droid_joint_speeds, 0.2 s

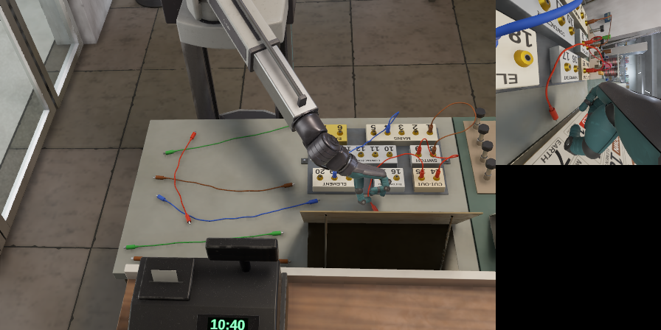R joints -34 76 219 49 -50 -126, 652 528 55, 53 31 -79, -53 85 -2, 12, tips 17 26 104, 17 70 106, 7 36 87, -9 32 79, -18 32 70. Torso joints 696. Base. Camera 1724 432 1484, -63 -15 -76, -13 99 -9

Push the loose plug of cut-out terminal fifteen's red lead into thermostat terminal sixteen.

[0.00, 0.00, 0.000, 0.00, 0.00, 0.00, 0.87, 0.000, 0.000, 0.000, 0.000, 0.000, 0.000, 0.000, 0.000, 0.000, 0.000, 0.000, 0.000, 0.000, 0.000, 0.000, 0.000, 0.000, 0.000, 0.00]
